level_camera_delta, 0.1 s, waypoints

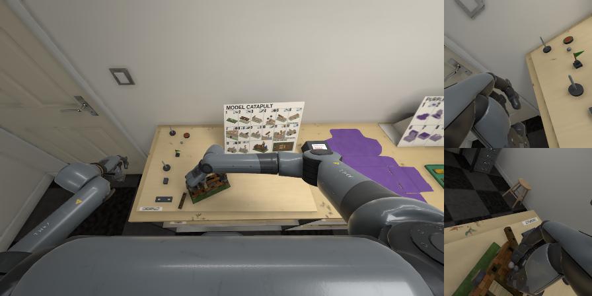R -118 699 248, -2 100 1, -89 -1 -46, 13, tips 17 30 123, 25 60 124, 6 59 124, -13 42 57. L -421 590 271, 0 100 0, 26 0 -96, 10, tips 17 -28 108, 26 -65 109, 6 -44 75, -13 -40 66. Base. Head 0 56. Camera 773, 0 83 56, 100 0 0

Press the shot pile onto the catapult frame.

R500501499501500500494t500501499i500500500m500499500r500501499 L500500500500500500501t500501500i500501500m500500499r500500500 B500500500 E502498
